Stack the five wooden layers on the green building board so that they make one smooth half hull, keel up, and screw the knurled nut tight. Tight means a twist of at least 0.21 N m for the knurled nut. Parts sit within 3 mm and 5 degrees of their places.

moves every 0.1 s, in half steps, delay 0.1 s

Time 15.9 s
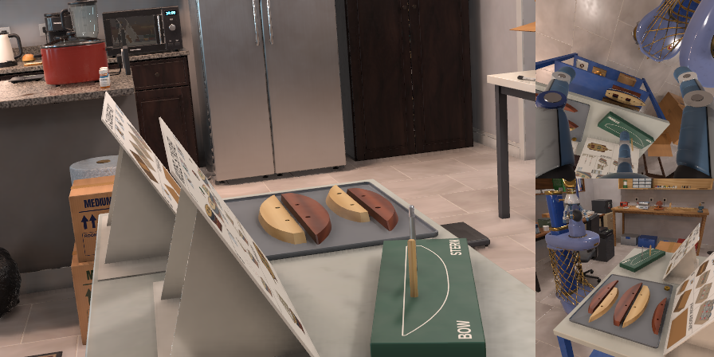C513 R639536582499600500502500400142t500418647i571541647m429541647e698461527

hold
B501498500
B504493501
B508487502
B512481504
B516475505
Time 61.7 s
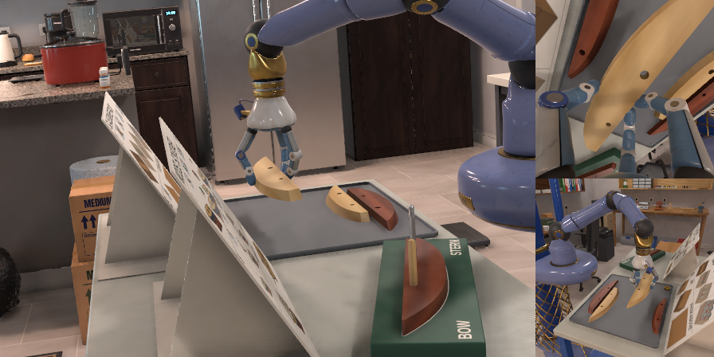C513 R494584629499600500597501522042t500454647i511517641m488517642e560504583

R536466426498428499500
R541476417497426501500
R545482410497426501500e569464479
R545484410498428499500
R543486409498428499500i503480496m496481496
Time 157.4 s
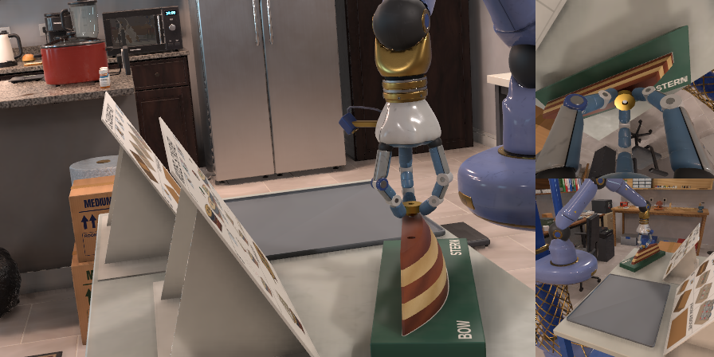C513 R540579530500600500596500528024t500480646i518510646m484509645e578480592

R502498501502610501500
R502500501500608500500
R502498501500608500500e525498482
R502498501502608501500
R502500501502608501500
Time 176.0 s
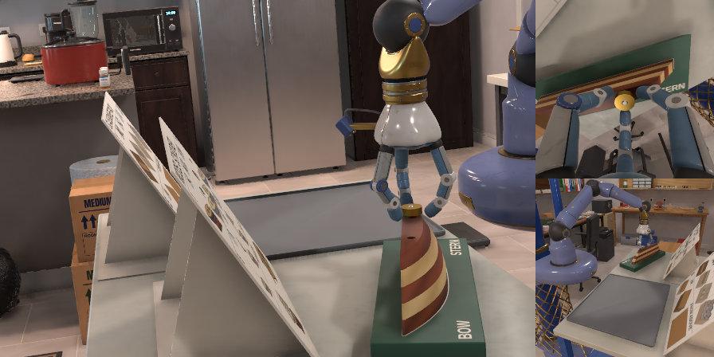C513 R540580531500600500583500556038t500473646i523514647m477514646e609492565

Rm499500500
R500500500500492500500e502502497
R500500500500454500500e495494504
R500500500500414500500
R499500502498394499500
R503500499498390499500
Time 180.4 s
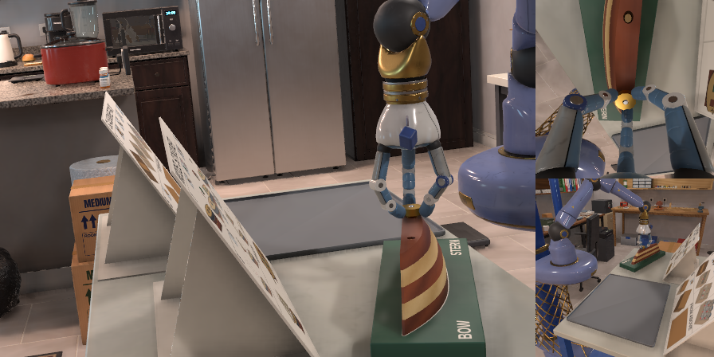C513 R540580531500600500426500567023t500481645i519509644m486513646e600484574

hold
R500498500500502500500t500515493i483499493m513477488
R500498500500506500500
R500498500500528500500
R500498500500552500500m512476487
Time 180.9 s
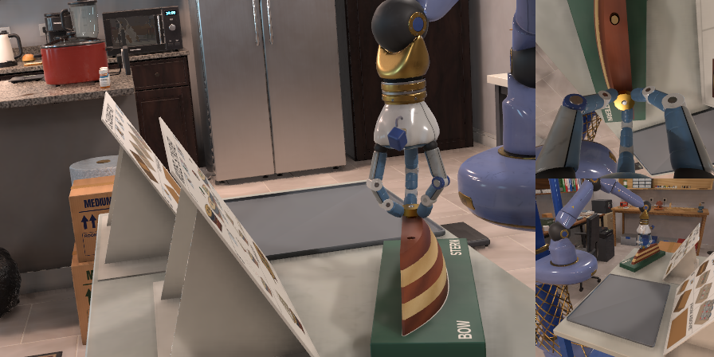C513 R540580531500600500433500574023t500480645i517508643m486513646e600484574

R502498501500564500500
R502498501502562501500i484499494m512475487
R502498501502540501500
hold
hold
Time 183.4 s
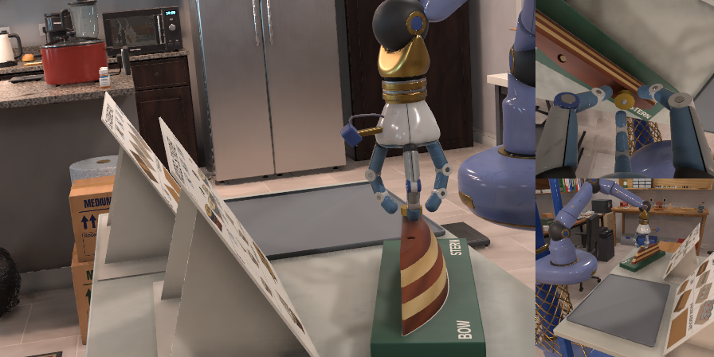C513 R540579531500600500507500600043t500471646i526515646m472511646e605487569

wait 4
R500500500
hold
hold
R500500500500462500500m501500500
R500500500500424500500t500503499i496497498m505497498
R500498500500410500500t500501500i499499500m501500500
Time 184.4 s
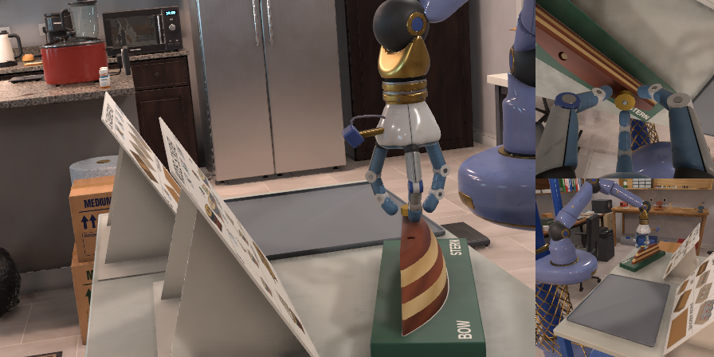C513 R540580530500600500496500600042t500471646i525515646m475514647e604487570

R500498500498410499500t500503499i495497499m505497498
R502500501498410499500t500499501i501501501m498501501
R500500500500410500500t500501501i499500501m501499501e486494512
R500498500500408500500t500506501i497499501m502499501
R500500500499416497500t500505500m504498500
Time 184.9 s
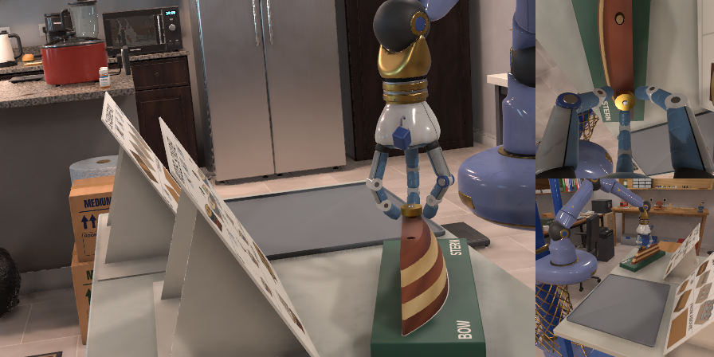C513 R540580530500600500422500562037t500473646i523513646m477513646e599483575

R499500502499448497500t500505500i496497500m505497500
R500498500500482500500t500505500i496497500m504497500
Rt500502499i498498499m502499499
Rt500506497i492495496m508495496
R500500500500506500500t500509495i487492493m514492492
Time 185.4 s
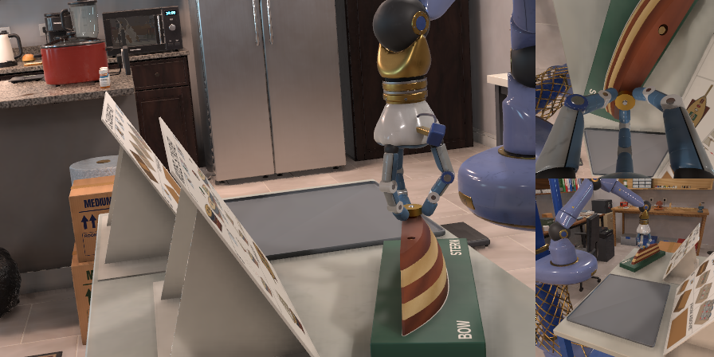C513 R540580530500600500403500526027t500480647i519511647m481511647e597482577

R500500500500528500500t500511495i485492492m515491492
R500498500500550500500
R500498500500562500500i485494493
R500498500500560500500t500511495i482495492m514488492
R500498500500538500500t500513494i478496490m514485490
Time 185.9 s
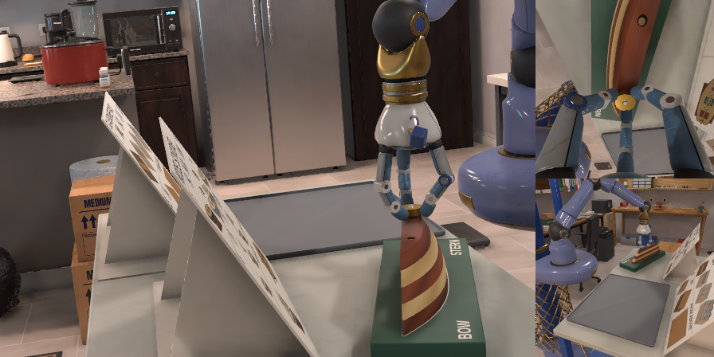C513 R540580530500600500416500555024t500481646i519506646m485513646e598483575

Rt500515493i477496489m515481489
Ri477498489m515480489
Rm514479488
R502498501500504500500i477499489
R502498501502520501500
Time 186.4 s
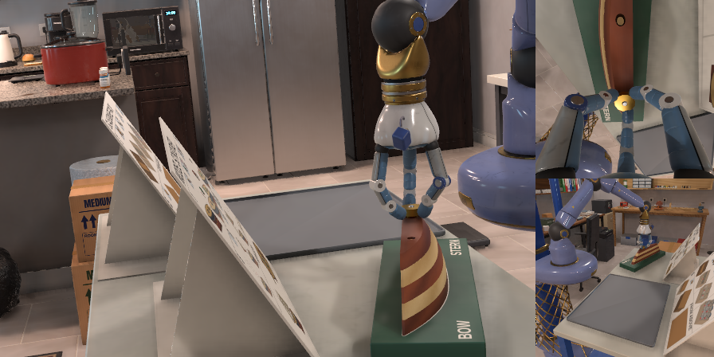C513 R540580530500600500427501568023t500481645i518506645m485514646e599484574

R502498501502538501500i478497489m514478488
R503498502500546500500e516506489
R503498502500544500500i479498490m512476488
R503498502500528500500
Ri477501490m510473488
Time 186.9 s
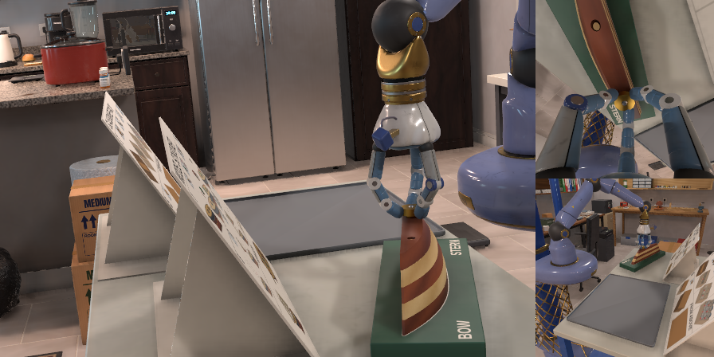C513 R540580530500600500453500588023t500481646i517506645m487516645e602485572

hold
hold
Rt500508497i489498496m508489495
Rt500501500i500499500m501500500
Rt500499500i501500500m499500500
Rt500498500i500502500m497500500
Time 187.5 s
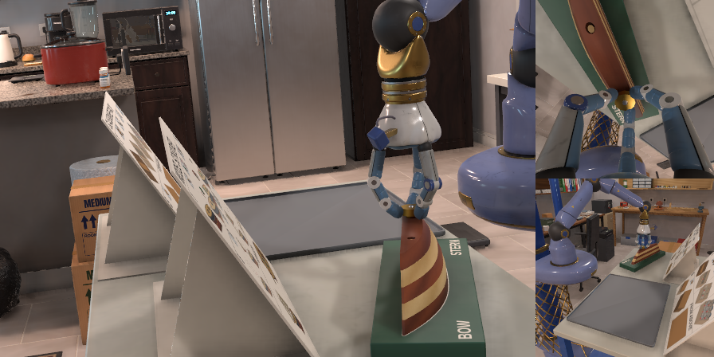C513 R540580530500600499455501589026t500480646i520506646m487518646e602485572

Rt500498500i500502500
Rt500497500i500502500m497500500
Rt500493500i505507500m492501501
Rt500493500i506508500m491499501
Ri505508500
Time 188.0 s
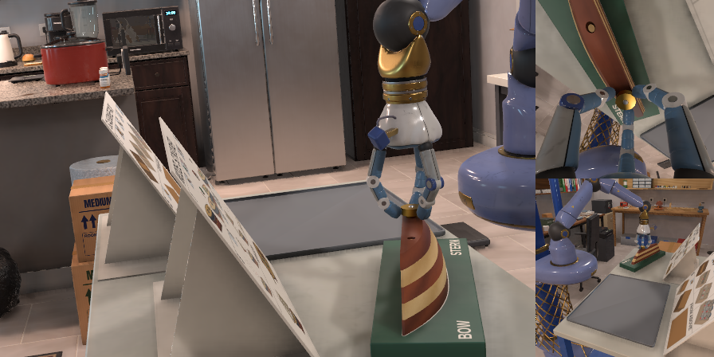C513 R540580530500600500455500589038t500473646i524511646m479517646e602485572

Rt500497500i502504500m495498500
hold
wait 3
R500500500t500503500i498499500m502498500
Rt500508500i493496500m507495500
Rt500511500i491494500m510494500
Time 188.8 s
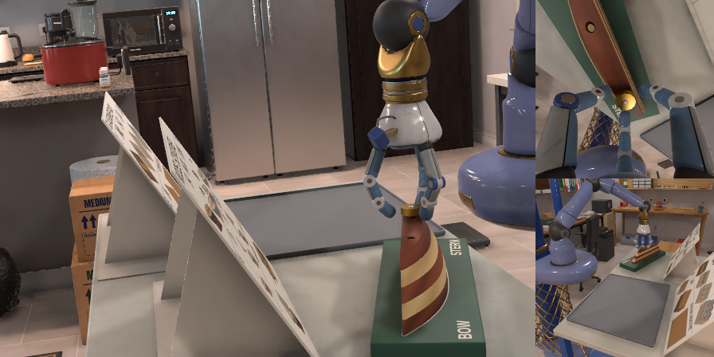C513 R540580530500600500455500589044t500470646i526515646m474515646e602485572

Rt500510500i491494500m509495500
Rt500503499i496498499m505498498
Rt500509496i488493494m512493494
Rt500516491i480488487m520489487
Rt500518490i477486485m523487485
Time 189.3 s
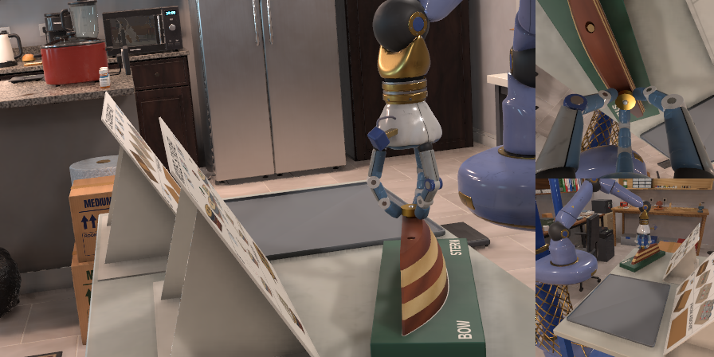C513 R540580530500600500455500589024t500481646i518511646m483510646e602485572

Rt500518491
R500498500500502500500i477486486
R500498500500504500500
R500498500500506500500
R500498500500510500500
R500498500500516500500
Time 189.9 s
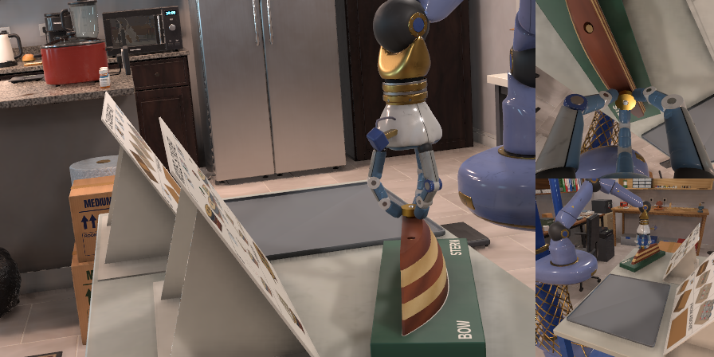C513 R540580530500600500457500590023t500481645i518511645m484510645e602485572

R500498500500522500500t500518490i476486484m522486485
R498498499500528500500t500519490i475486484m523485485
R498498499502532501500i474487484m522484485
R498498499502532501500m520483486
R497498501500530500500
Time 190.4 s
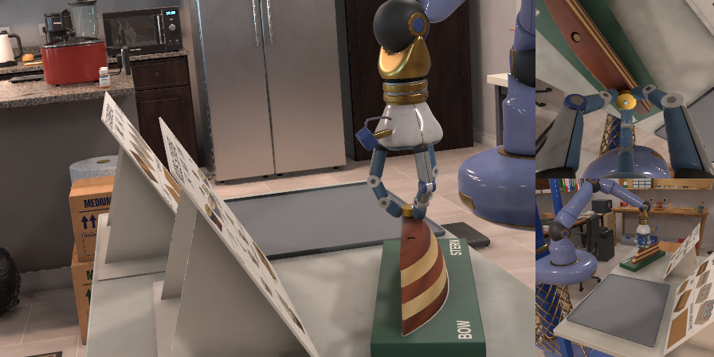C513 R540580530500600500481500598023t500481645i520508645m486513645e603486570

R499498502500518500500i472491484m519480485
hold
Ri473494485m519478484
hold
Ri473495485m518477484
hold
R502496501i472495485m518476484
hold
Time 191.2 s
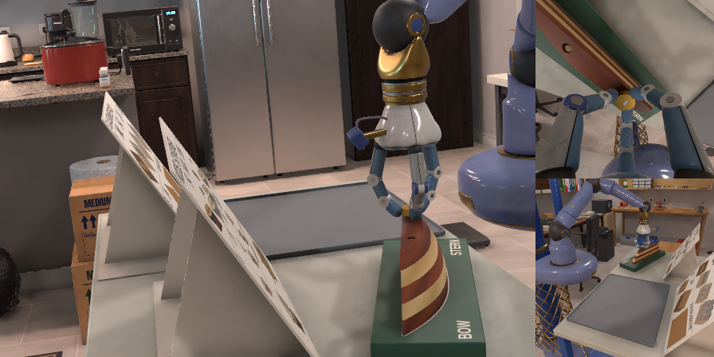C513 R540580530500600500491500600023t500481645i518507645m486513645e604487570

Ri472496485m517475484
hold
Ri472496485m517474484
Ri473494485m518476484
Rt500509496i487496494m510490494
R502496501t500500499i500499500m501500500
R503494499t500499500i501500500m499500500
Rt500499500i501501500m498500500
R500494500t500499500i501501500m498500500
Rt500497500i501502500m497501500
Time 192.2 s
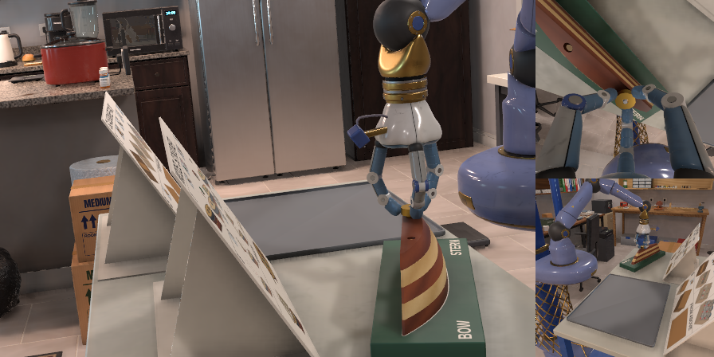C513 R540579530500600500491500600028t500479646i521508646m484514646e604486570

R500482500t500490500i507506500m489504500
R500458500t500485500i512510500m485506500
R508432510t500482501i515511501m483507501
R519412526
R532410543m493503500
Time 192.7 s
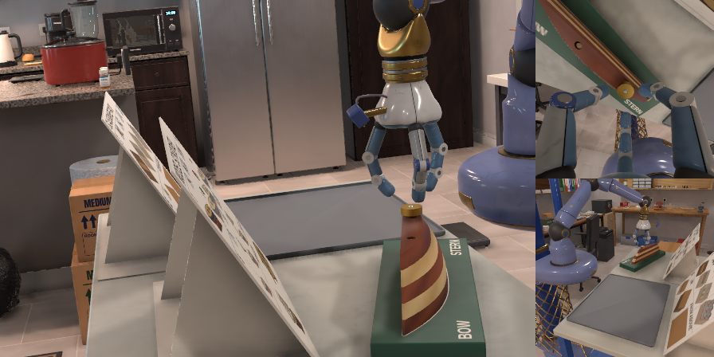C513 R541568532500600500491500600060t500462646i533518647m468520647e607480577

R543424557
R540446553m498500500
R530466539
R515482521
hold
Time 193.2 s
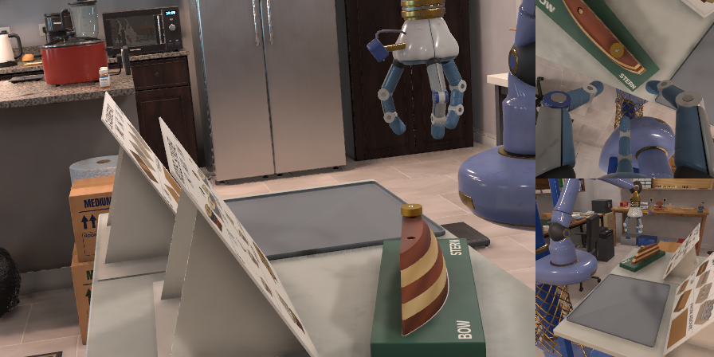C513 R550553543500600499491501600069t500458647i537521647m463522647e613470591

hold
R500500500
hold
hold
hold
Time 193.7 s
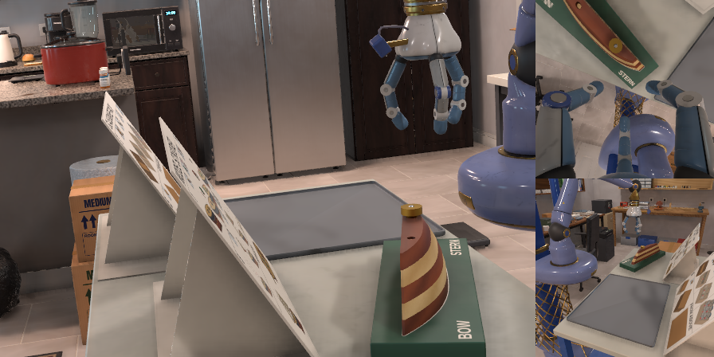C513 R551552544500600500491500600069t500458647i537521647m463522647e613469591

hold
hold
hold
hold
hold
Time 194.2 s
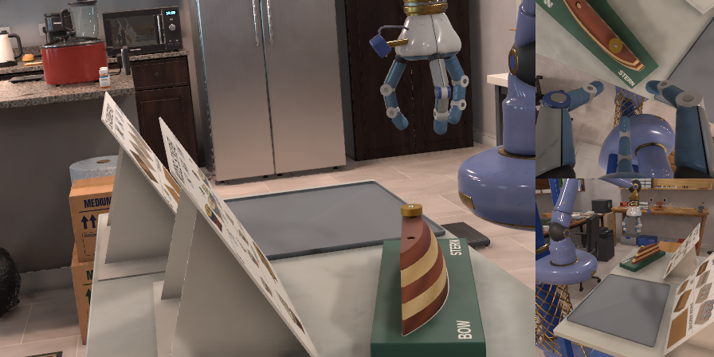C513 R551552544500600500491500600069t500458647i537521647m463522647e614469591

done
